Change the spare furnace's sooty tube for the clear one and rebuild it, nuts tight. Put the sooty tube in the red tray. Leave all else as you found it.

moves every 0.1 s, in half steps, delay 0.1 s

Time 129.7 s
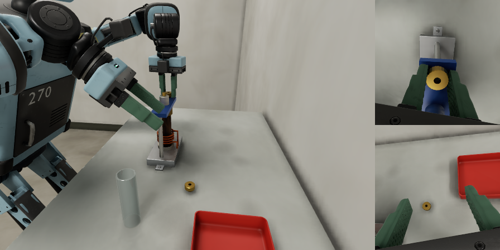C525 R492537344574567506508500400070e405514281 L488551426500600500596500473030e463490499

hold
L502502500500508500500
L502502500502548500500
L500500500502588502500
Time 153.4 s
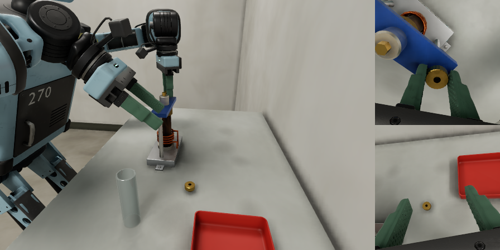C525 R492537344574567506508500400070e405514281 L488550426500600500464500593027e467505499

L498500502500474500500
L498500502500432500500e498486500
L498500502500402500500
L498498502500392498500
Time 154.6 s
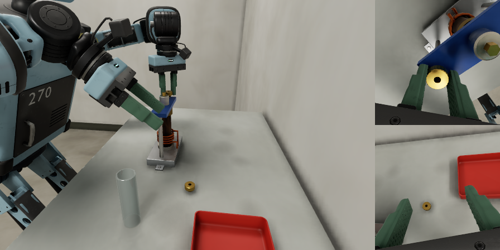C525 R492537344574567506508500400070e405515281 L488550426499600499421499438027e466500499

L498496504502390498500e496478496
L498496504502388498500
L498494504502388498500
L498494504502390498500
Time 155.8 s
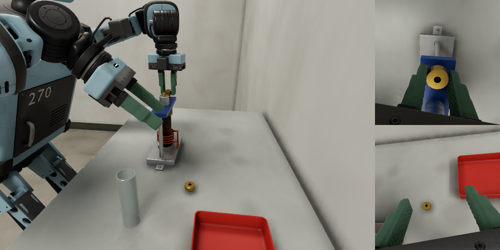C525 R492537344574567506508500400070e405515281 L488549426500600500597500476026e463490499

L500500504
L500492504
L500480504
L500474504
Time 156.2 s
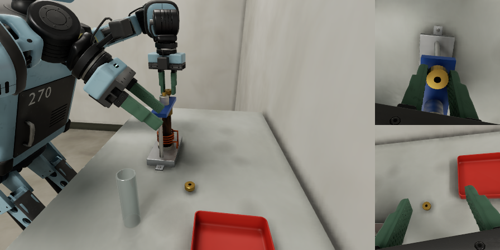C525 R492537344574567506508500400070e405515281 L488548426500600500597500476026e463490499

L500474502
L497478506500502500500
L494482517500508500500
L488498535500514502500
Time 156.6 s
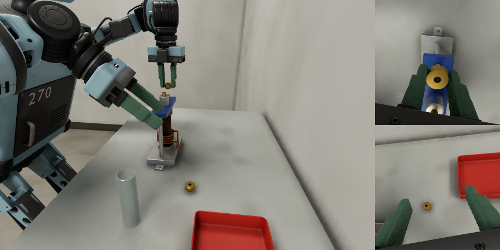C525 R492537344574567506508500400070e405515281 L488542427500600500597500475026e462487499

L480522558500522502500
L476542575500528502500
L474552579500530502500
L476562573500530502500e479532573
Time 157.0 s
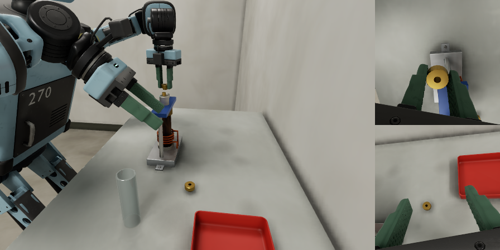C525 R492537344574567506508500400070e405515281 L483548440500600500591500458026e460490511

L478574563500524500500e480532560
L483582550500520500500
L486590542500516502500
L488592537500514500500
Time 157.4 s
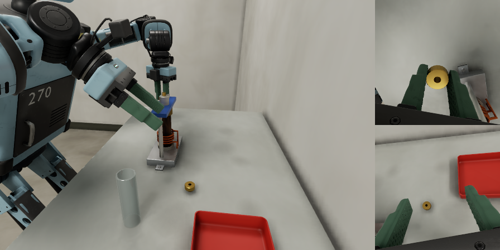C525 R492537344574567506508500400070e405515281 L479565453500600500582500443026e456498525

L488594535500514500500
L491592527500512500500
L494586517e499538510
L497570508500504500500e502528502
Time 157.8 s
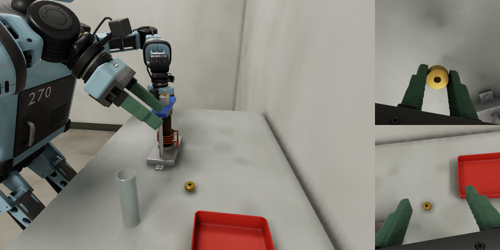C525 R492537344574567506508500400070e405514281 L477586460500600500577500436026e454509531

L500548502500502500500e504520498
L500528500
L500514500
L500506500
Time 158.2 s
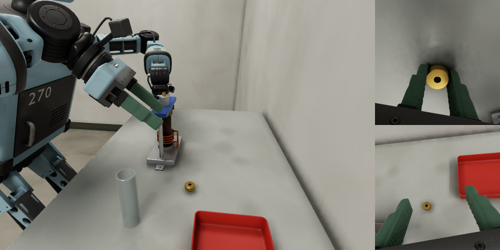C525 R492537344574567506508500400070e405515281 L477595461500600500576500435026e455514530

L500504500
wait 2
L500502500
L500500500500500500524
hold
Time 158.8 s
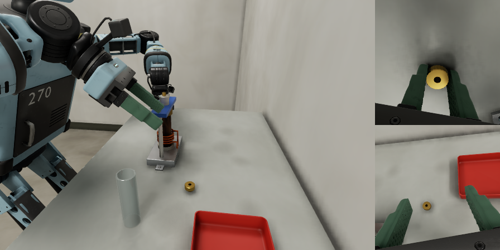C525 R492537344574567506508500400070e405515281 L477595461500600500576500435026e455515530

hold
hold
L500496500
L500486500
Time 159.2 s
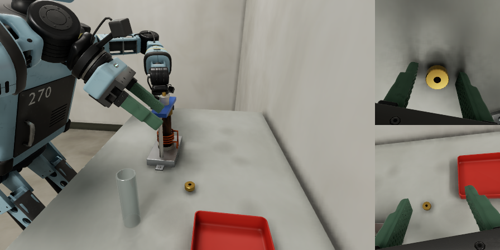C525 R492537344574567506508500400070e405515281 L477595461500600500576500435050e455515530

L500472500500500500509
L498448496500504498500
L495430488497508494500
L488418477497516488500e494452499
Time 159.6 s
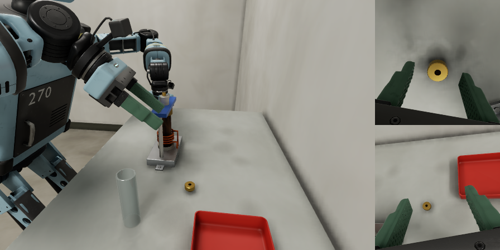C525 R492537344574567506508500400070e405515281 L476589460501600500575499434059e454512531

L480416466498524482500e497452494
L477414458498530478500e499450488
L477416454499532476500
L479414450501534474500
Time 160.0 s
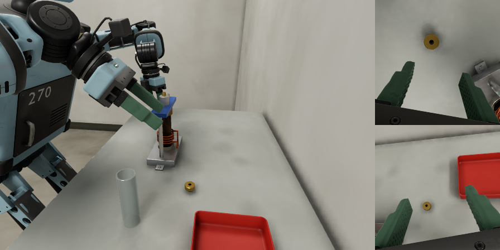C525 R492537344574567506508500400070e405514281 L473571454513599496563489423059e453502530

L484420447501536472500
L501432436504542465500
L516444424508548459500e517454434
L525452413511552453500e518456422
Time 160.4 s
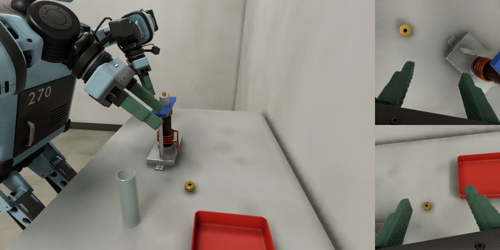C525 R492537344574567506508500400070e405514281 L470552439537592491529479407059e456489518

L531454408515552448500e515458414
L533458410519548450500e511460412
L531458414521544452500
L523468435518532462500
